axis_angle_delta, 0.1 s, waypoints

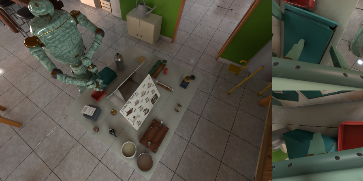R 607 -73 71, 8 59 -81, 13 -81 -57, 0. L 469 -35 89, 35 1 -94, -94 -4 -35, 70. Base. Camera 1301 -422 1156, -32 38 -87, 81 58 -4

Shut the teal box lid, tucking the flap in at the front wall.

right position: 0.0 0.0 0.0; rotation: -0.59 -0.57 -0.58 0.5
left position: -0.1 0.0 -1.4; rotation: -0.34 -0.57 -0.74 0.6; gripper: 7.0
base: 0.0 0.0 0.0
